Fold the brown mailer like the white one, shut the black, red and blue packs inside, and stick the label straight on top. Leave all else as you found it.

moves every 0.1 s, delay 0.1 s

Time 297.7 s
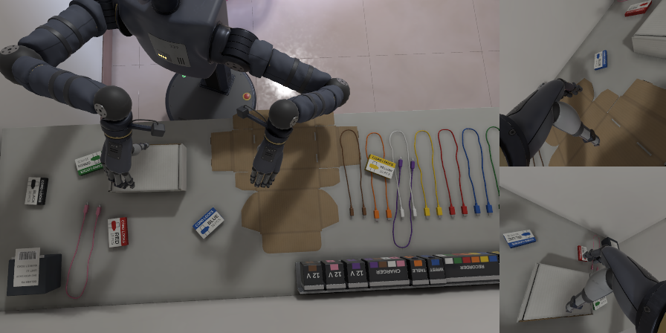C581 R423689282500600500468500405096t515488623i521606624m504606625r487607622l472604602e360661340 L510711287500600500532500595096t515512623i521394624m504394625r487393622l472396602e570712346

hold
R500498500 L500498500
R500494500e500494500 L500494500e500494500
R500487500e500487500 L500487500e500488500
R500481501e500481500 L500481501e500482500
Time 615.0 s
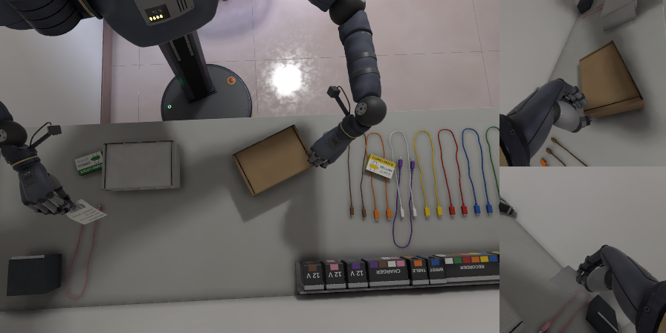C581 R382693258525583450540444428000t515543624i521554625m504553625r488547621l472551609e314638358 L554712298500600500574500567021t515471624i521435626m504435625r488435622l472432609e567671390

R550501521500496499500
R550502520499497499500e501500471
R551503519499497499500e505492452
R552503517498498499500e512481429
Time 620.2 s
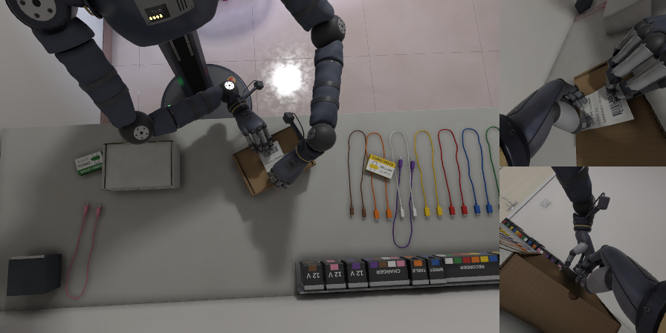C581 R516720303543553427533415458014t516532625i521562625m504561625r488557621l472560609e421689309 L526723284500600499574500567026t515474624i521432625m504433625r488433622l472431609e556679376

Rt500484499i500508500m500509500r500509500
Rt499489499m500504500r499508500l500507500
Lt500498500m500497501
hold
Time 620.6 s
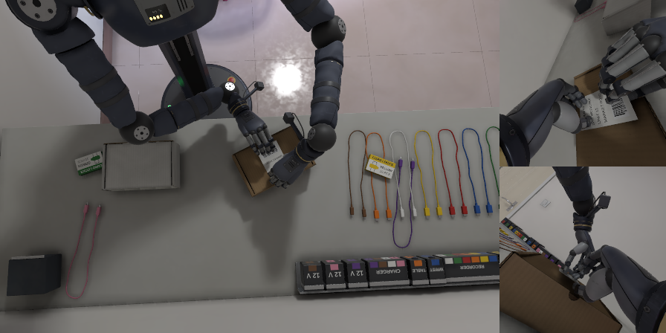C581 R516719302543553426533415458029t516523623i521567625m504567625r487567621l472570609e422689308 L526723284500600500574500567026t515474625i521433625m504433625r488433622l472431609e556679376

R499500503t498492499i500505500m500505500r500506500l500505500
R496499510501501499500t498492500 Li501500501
R492499519502502498500t498492500
R490498523502502497500t499494501e493515518 Lm499497502
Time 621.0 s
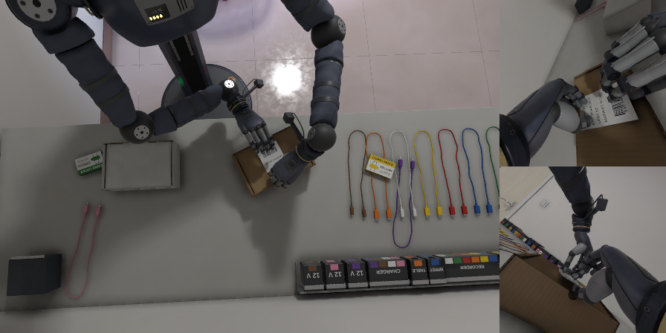C581 R514719307542553427530415456039t514518623i521572625m504571625r487572621l472574609e421690310 L526723284500600499574500567026t515474625i521433626m504432625r488433622l472431609e556679376

R491498523502502496500t499496501e490518522
R494499514t500502501e493512516 Li500499500
R498500505501501499500t501506501e498505506
Lm500498501
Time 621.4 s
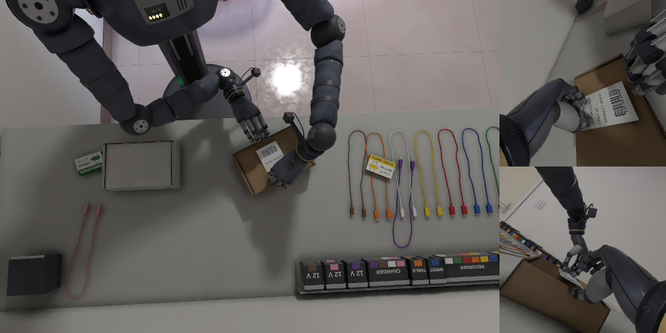C581 R511718313543553427526415454040t514517624i521572625m504572625r487572621l472575609e418695316 L526723284500600499574501567026t515474625i521433626m503432625r488433622l472431609e556679376

Rt501504500 Lt500498499i500499500
Li500499500
hold
R498499498501499501500 L501503501t500502500i500496500m500495501r500497500l500498500
R492498496503495503500 L500496503t500503500
